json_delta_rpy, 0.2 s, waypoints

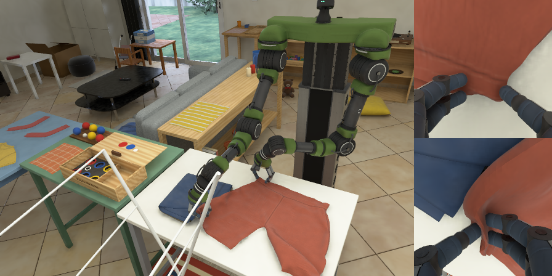R 754 -275 830, 1 0 -100, -70 71 -1, 2, tips 0 -9 143, 12 10 145, -12 9 144. L 375 -147 813, 0 -2 -100, 0 -100 2, 38, tips 0 28 145, 12 -27 146, -12 -27 146. Base. Camera 1542 377 1852, -69 -50 -52, -54 84 -9

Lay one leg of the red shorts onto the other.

{"right": {"position": {"x": 0.0, "y": 0.1, "z": 0.0}, "rotation": {"roll": -0.1, "pitch": 0.0, "yaw": 0.0}, "grip": 0.00, "thumb": {"thumb_x": 0.0, "thumb_y": 23.1, "thumb_z": -14.0}, "index": {"index_x": 0.0, "index_y": -18.9, "index_z": -9.0}, "middle": {"middle_x": 0.0, "middle_y": -17.9, "middle_z": -8.8}}, "left": {"position": {"x": -0.8, "y": -2.1, "z": -9.4}, "rotation": {"roll": 0.9, "pitch": 0.0, "yaw": 0.0}, "thumb": {"thumb_x": 0.0, "thumb_y": -0.4, "thumb_z": -0.5}, "index": {"index_x": 0.0, "index_y": -0.2, "index_z": 0.4}, "middle": {"middle_x": 0.0, "middle_y": -0.2, "middle_z": 0.4}}, "base": {"forward": -0.2, "left": 0.0, "turn_left": 0.0}}
